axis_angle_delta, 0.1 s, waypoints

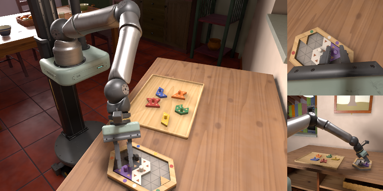R 708 -223 60, 52 -37 -77, -59 -81 0, 24. Base. Camera 1028 -481 593, -56 60 -57, 73 68 0

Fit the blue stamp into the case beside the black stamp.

position: -0.7 1.2 1.8
base: 0.0 0.0 0.0
